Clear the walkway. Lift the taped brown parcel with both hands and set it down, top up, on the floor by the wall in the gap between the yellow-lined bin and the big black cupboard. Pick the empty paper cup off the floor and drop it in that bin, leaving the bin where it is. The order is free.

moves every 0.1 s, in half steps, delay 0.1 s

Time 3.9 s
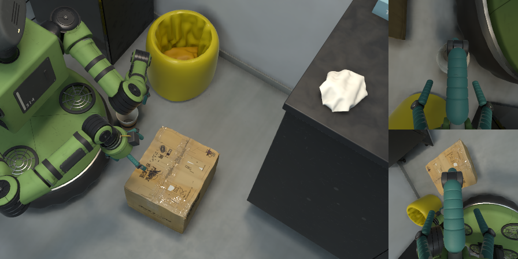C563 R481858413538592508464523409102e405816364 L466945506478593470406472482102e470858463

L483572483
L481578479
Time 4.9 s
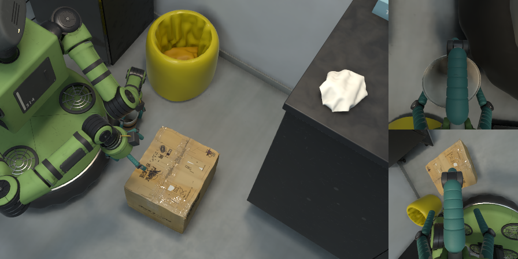C563 R481858413538592508464523409102e405816364 L462965501479593471405473482102e465868464

hold
hold
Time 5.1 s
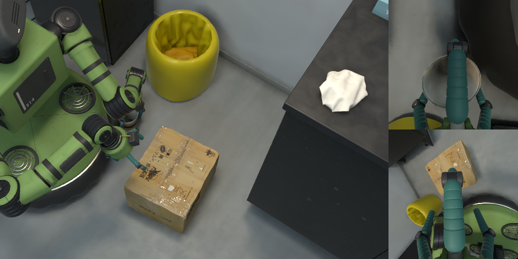C563 R481858413538592508464523409102e405816364 L462965501479593471405473482091e465868464

hold
hold
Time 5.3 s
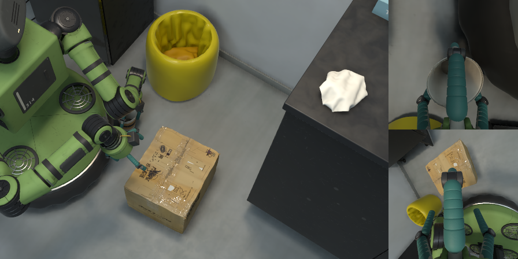C563 R481858413538592508464523409102e405816364 L462965501479593471405473482085e465868464

hold
hold
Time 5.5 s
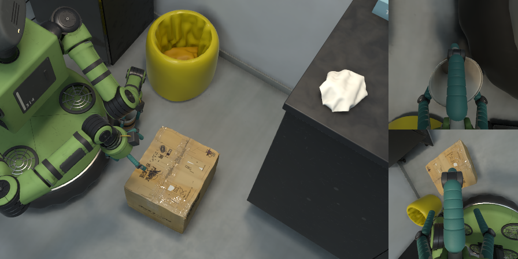C563 R481858413538592508464523409102e405816364 L462965501479593471405473482082e465868464

hold
hold
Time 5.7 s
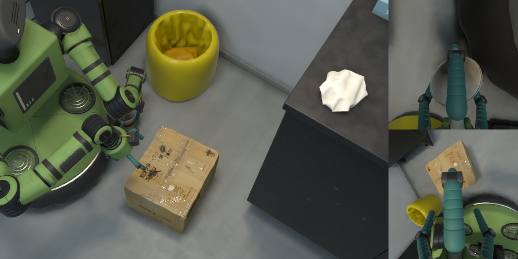C563 R481858413538592508464523409102e405816364 L462965501479593471405474482080e465868464

hold
L508480500500500502490
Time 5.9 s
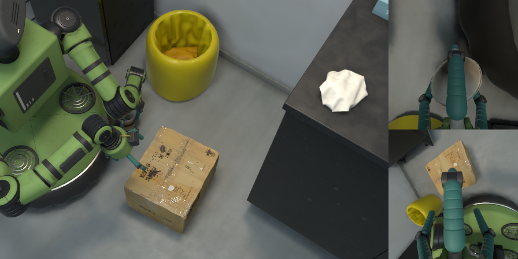C563 R481858413538592508464523409102e405816364 L462965501480594471405474482079e465868464

L520454503
L538416509
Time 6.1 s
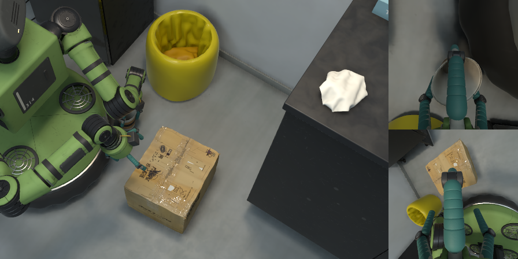C563 R481858413538592508464523409102e405816364 L462964501479593471405473482078e466867463

L550388514
L557372520502500502490
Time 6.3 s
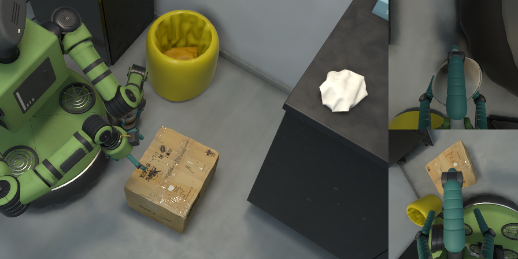C563 R481858413538592508464523409102e405816364 L465957502479593471405473482077e468862462

L559366524
L561364528502500502500
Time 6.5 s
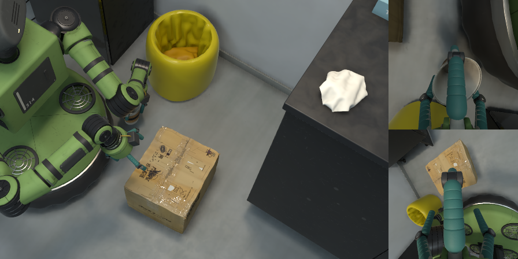C563 R481858413538592508464523409102e405816364 L468950503479594471405473482076e469859462

L563364532504498500504
L563366538
